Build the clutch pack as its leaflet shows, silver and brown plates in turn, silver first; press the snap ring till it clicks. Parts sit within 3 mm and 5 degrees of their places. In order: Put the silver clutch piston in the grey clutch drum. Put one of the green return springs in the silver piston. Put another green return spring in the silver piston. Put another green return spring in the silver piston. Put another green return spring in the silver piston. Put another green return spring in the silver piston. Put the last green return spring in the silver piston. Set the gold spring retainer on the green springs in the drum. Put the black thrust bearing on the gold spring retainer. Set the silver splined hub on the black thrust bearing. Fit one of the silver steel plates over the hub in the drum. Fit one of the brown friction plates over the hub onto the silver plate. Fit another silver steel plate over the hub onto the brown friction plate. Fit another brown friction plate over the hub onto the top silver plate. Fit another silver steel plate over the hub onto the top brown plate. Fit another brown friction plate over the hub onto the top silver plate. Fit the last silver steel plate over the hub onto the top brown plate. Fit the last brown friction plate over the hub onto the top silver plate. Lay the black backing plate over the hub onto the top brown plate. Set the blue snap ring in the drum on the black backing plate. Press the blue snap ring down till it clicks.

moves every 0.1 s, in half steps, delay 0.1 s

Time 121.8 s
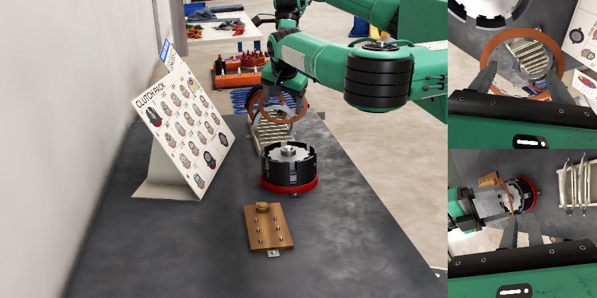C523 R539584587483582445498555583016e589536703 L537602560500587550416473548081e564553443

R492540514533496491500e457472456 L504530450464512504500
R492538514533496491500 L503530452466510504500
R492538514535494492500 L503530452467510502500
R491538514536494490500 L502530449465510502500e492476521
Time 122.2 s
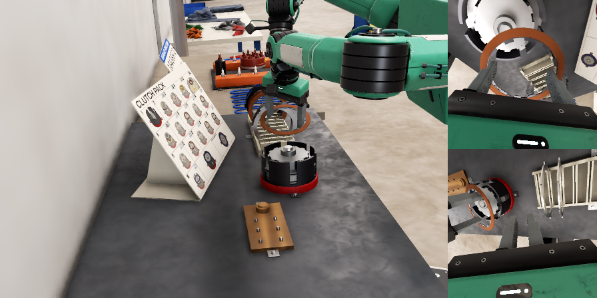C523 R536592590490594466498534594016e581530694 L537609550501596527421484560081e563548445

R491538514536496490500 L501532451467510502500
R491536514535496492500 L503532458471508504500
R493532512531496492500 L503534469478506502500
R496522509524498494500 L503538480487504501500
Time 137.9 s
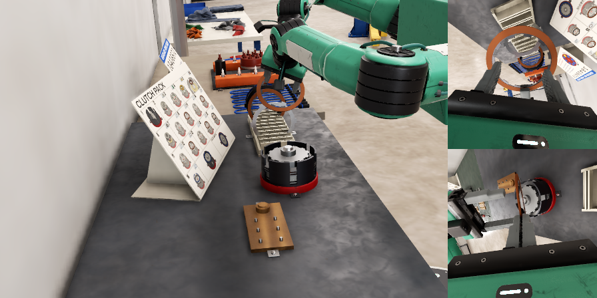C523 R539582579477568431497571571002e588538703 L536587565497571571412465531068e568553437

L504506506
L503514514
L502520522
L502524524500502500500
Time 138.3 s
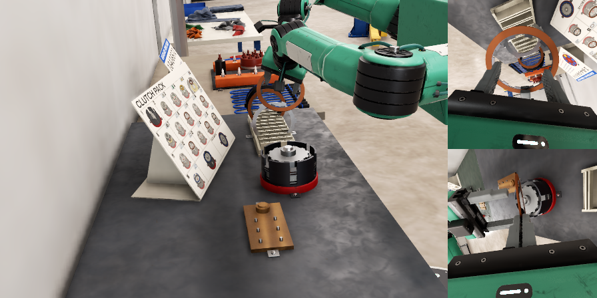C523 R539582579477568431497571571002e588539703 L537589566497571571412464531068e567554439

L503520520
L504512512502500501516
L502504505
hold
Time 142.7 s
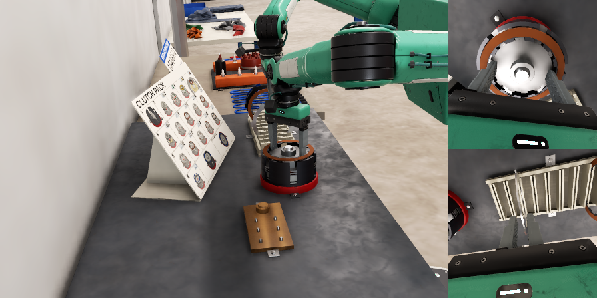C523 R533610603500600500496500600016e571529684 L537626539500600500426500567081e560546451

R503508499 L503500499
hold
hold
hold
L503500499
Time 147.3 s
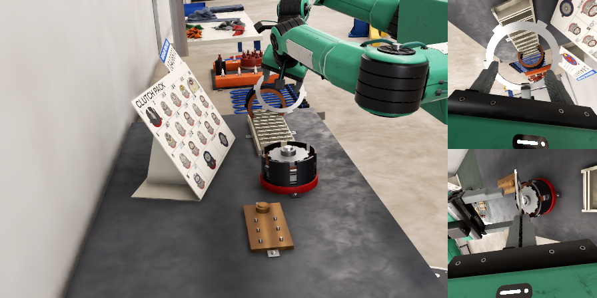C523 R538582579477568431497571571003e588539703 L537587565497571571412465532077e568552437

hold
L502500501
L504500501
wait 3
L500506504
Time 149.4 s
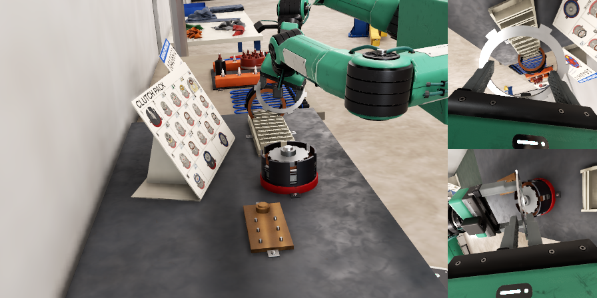C523 R538582579477569431497570571015e588539703 L536594571497571571412465532090e564555442

R505492508 L502500494497500501500
R512476526 L503506486491502501500
R512476547507498498500 L504514474482506502500
R507494567517498496500 L505524463475508503500
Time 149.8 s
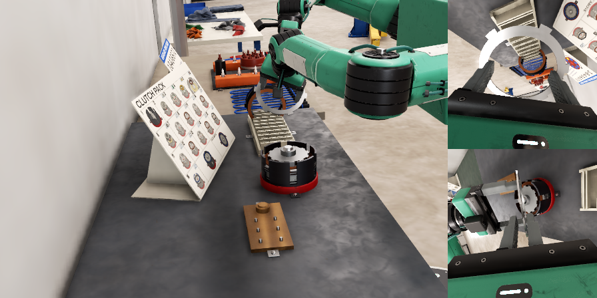C523 R539580581477569431497570571016e590540704 L536595570498573569412466533090e564555442

R497516580526496493500e528506517 L504530455469510503500
R492532584531496490500e520498510 L503532452466512504500
R487540585534496489500 L503532452464512504500
R486544587536496490500 L504532450466510504500
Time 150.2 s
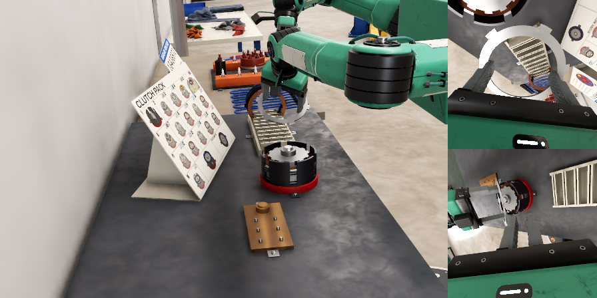C523 R539582597482580442498558581016e597541709 L537601561500585552416472546090e564550443

R488544589536494490500 L502532449467510502500
R490542588536496490500 L504530450467510502500e495470519
R488540589538496491500e497494497 L503530452464510504500e492470522
R488540589537496493500e495492496 L503528452464510504500
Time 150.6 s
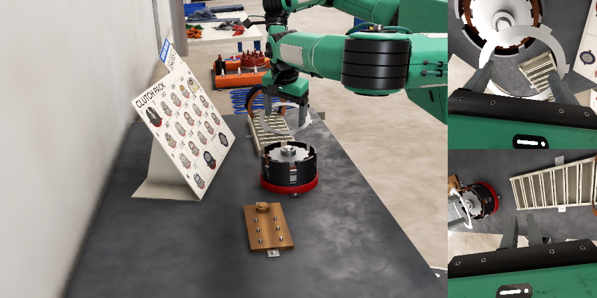C523 R536592616490592463499537593016e599542710 L537608551501596529420483558090e563545446

R488540589536496490500e491494495 L503530452469510503500
R488540589536496490500e488498493 L503530458473510503500
R490532577533496491500e486498492 L502534467478508502500
R493524559526496495500e488498493 L501538479487504501500
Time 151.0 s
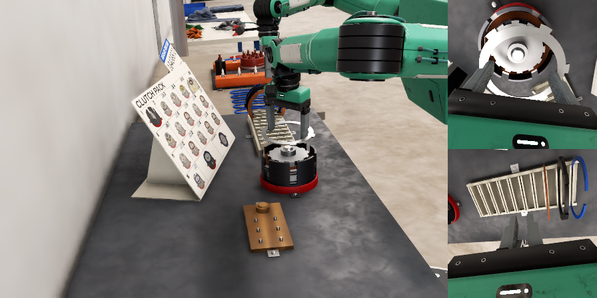C523 R532600635497599487497513599016e599542710 L537615542500600507425496566090e562541449

R495514537516498497500 L502536488493502502500
R499504515 L504528495
L503514497
L503506499
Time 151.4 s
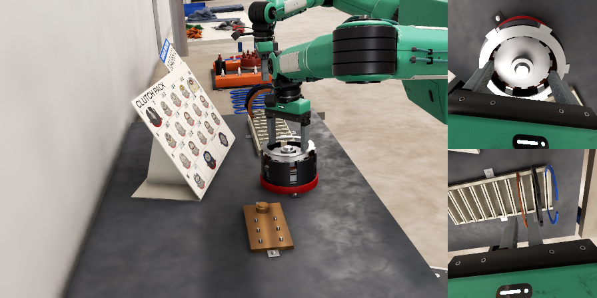C523 R531604644500600499495501600016e598542709 L537623539500600500427500568090e561543451

hold
L503498499
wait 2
R503498497
L501496496
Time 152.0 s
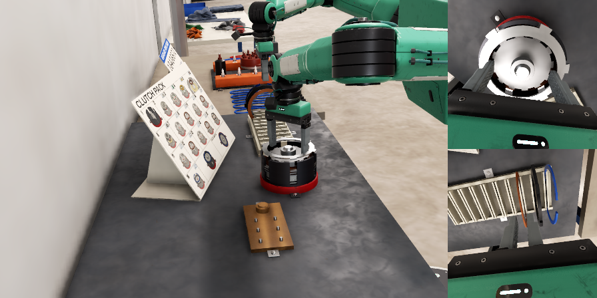C523 R531604644500600499496501600016e598542709 L537624539500600500427500568090e560544452

hold
hold
hold
R503512499 L503502499
R503526499 L503506499498500499500
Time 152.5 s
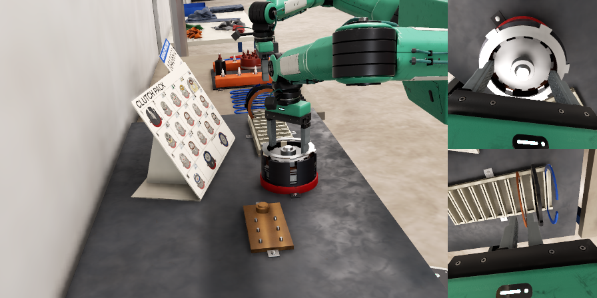C523 R531604644500600499496501600016e598542709 L537623539500600500427500568090e561544451

R503536497 L503508499
R501536496 L503508499
R503530497 L503506499
R503520497 L503504499
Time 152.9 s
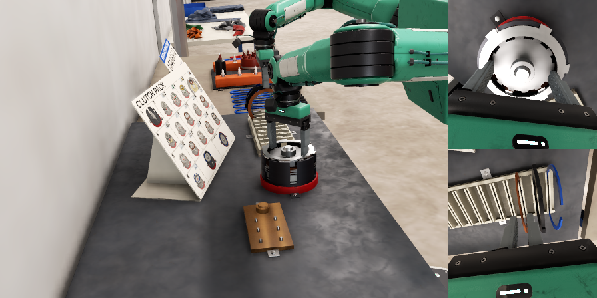C523 R531611644500600500496500600016e597544709 L537625539500600499427501568090e560545452

hold
R503502499
hold
hold
R501496498502500501485 L501498496500500500490
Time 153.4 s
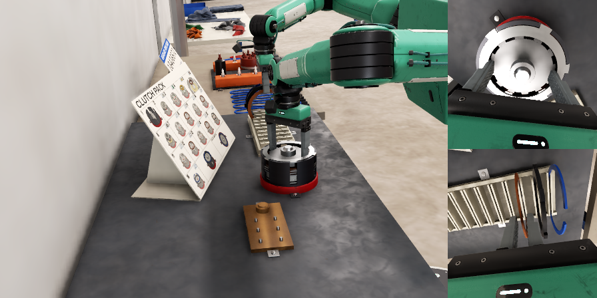C523 R531614644500600499495501600016e597545709 L537626539500600499427501568090e560545452

hold
hold
L503496499
hold
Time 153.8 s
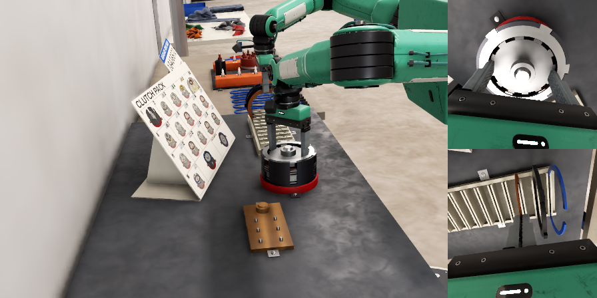C523 R531614644500600500496500600002e597545709 L537626539500600499427501568090e560545452

L503498499
hold
hold
hold
R503484499 L503476499
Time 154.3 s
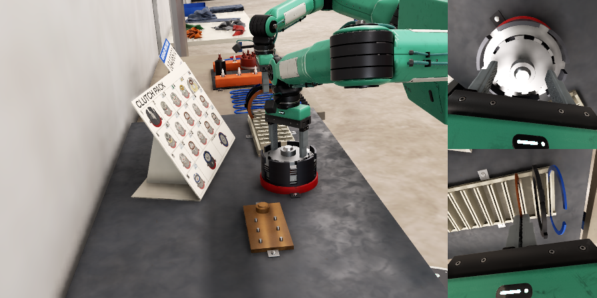C523 R531614644500600500495500600002e597545709 L537626539500600499427501568080e560545452

R503468499 L503452499502500501500
R503444497e501478496 L502432505508498501500
R505426493498500499500 L503426514515496499488
R505422476493500502500 L503436527524492498500
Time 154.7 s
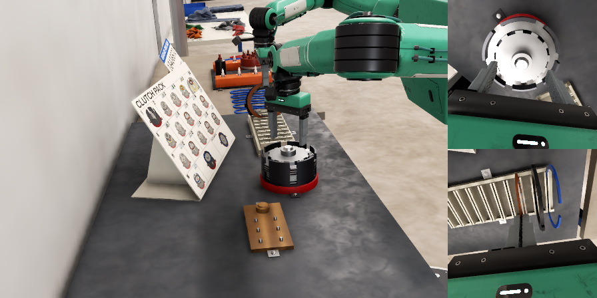C523 R531606644499600500496500600002e598543709 L537616540500600503426498567080e561542450

R505434453484502503500 L502452535531490497500
R507454424476504508500 L500458539536488496500e512514475
R511470404469504510500 L500458539536488496500e512514475
R514478396464504510500 L500458539537488497500e511518476
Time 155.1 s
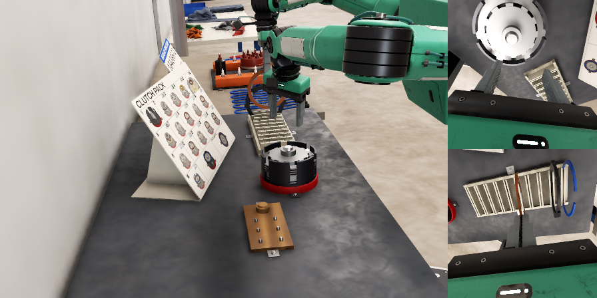C523 R532594632496599487497513599002e598540709 L537605548501597525421485560068e564542446

R514478394462504509500 L502458541537488497500e509526476
R514476394462506509500 L502456539538488495500e508530478
R514476394462506509500 L500456539538488495500
R514476396462504511500 L498456538537488497500
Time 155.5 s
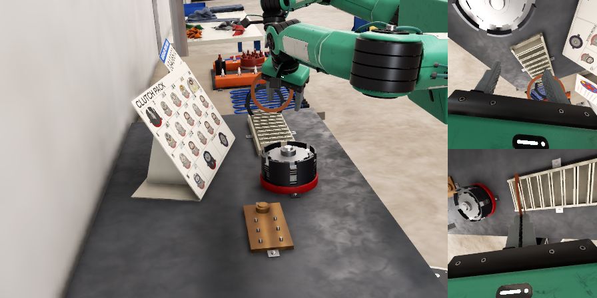C523 R535590610489592462499538592002e596540708 L537596556500587550416473547068e566546441

R514476396463504512500e479500488 L501458537535488498500
R514474396463506512500e474496484 L501464530529490498500
R512474400464506510500e470498482 L501472520522494498500
R511478419469502508500e474498484 L502484511
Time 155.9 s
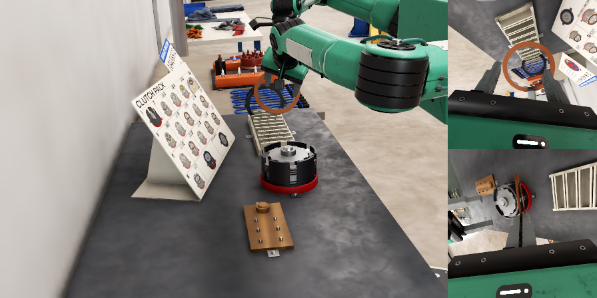C523 R537585589480578440498561579002e592540705 L536588564497573568412466533068e568551438

R509484442479502505500e479498488
R505490470488502504500 L502498501502500501500
R504496489
hold
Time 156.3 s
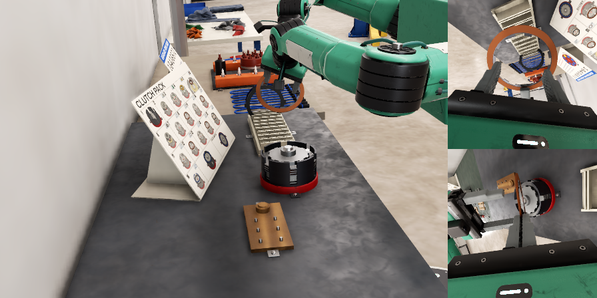C523 R538582579477569431497571571002e588539703 L536587564497571571412465531068e568552437

hold
hold
L503500499
hold
L504502500
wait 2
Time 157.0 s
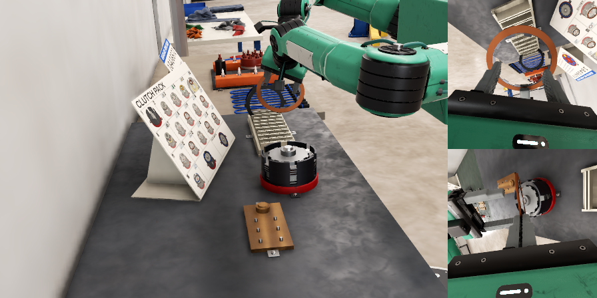C523 R539583579477568431497571571002e588539703 L536588565497571571412465531068e568553437

hold
L502504507
L501512513
L502522522
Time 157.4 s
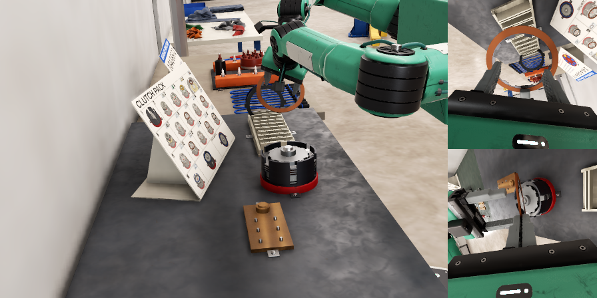C523 R539583578477568431497571571002e588539703 L536589566497571571412465531068e568553437

L502524524
L503520520
L501512513500502500516
L502506505
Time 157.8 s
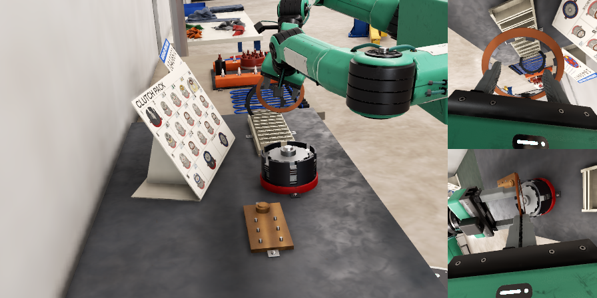C523 R539583579477568431497571571002e588539703 L536593570497571571412465532068e565555441

R503498499
hold
hold
hold
R501496498500500500514
